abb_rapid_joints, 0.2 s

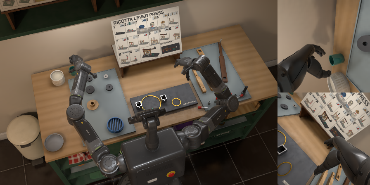R joints 77 66 -22 110 80 -99 18, 486 -358 182, 0 1 -100, 97 26 0, 96, tips 15 -12 123, 21 106 124, 4 106 125, -13 107 122, -28 104 102. L joints 107 19 -96 45 54 -50 -3, 825 250 82, 35 61 -71, -87 50 1, 64, tips 15 -7 124, 24 -86 125, 7 -87 125, -10 -40 66, -21 -39 60. Torso joints 146. Base. Camera -415 263 1708, 48 -18 -86, -34 -94 1
T_ROB_R: MoveAbsJ [76.7,66.2,-22.4,109.8,80.5,-99.3,17.7], vmax, fine, tool0;
T_ROB_R: g_MoveTo 96.0;
T_ROB_R: Set_thumb [15.0,-12.1,123.1];
T_ROB_R: Set_index [21.1,105.7,124.2];
T_ROB_R: Set_middle [4.0,106.4,125.3];
T_ROB_R: Set_ring [-12.5,106.8,121.6];
T_ROB_R: Set_little [-28.2,104.4,102.2];
T_ROB_L: MoveAbsJ [107.2,18.7,-96.0,45.1,53.7,-50.4,-3.3], vmax, fine, tool0;
T_ROB_L: g_MoveTo 64.2;
T_ROB_L: Set_thumb [15.1,-7.2,124.4];
T_ROB_L: Set_index [23.7,-86.0,125.4];
T_ROB_L: Set_middle [6.7,-86.8,125.1];
T_ROB_L: Set_ring [-9.9,-40.3,66.0];
T_ROB_L: Set_little [-21.0,-39.4,60.0];
Set_torso [146.0];
Set_base [0.0,0.0,0.0];

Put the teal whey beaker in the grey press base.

T_ROB_R: Set_thumb [14.9,-12.0,123.1];
T_ROB_R: Set_index [21.1,105.6,124.2];
T_ROB_R: Set_middle [3.9,106.3,125.3];
T_ROB_R: Set_ring [-12.6,106.7,121.6];
T_ROB_R: Set_little [-28.2,104.3,102.2];
T_ROB_L: MoveAbsJ [106.5,18.9,-96.1,45.6,52.7,-49.6,-2.5], vmax, fine, tool0;
T_ROB_L: g_MoveTo 64.3;
T_ROB_L: Set_thumb [15.2,-7.6,124.4];
T_ROB_L: Set_index [23.8,-85.7,125.4];
T_ROB_L: Set_middle [6.3,-87.1,125.2];
T_ROB_L: Set_ring [-10.2,-40.4,66.2];
T_ROB_L: Set_little [-20.6,-39.4,60.1];
